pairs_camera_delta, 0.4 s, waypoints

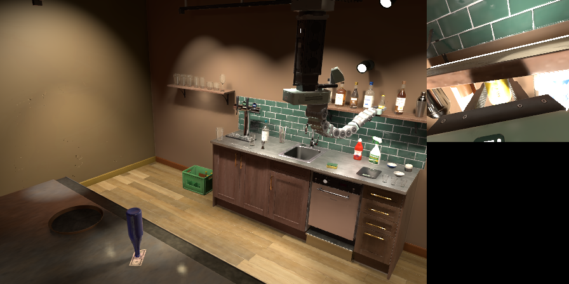R 1566 -317 3056, 77 -28 57, -63 -24 74, 53. Base. Camera 1213, 0 -95 -32

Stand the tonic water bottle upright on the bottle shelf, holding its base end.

position x=+0 y=+5 z=+2 rotation rx=+0.1 ry=+0.0 rz=-0.1 grip=-10 | base forward=+0 left=+0 turn_left=+0.0
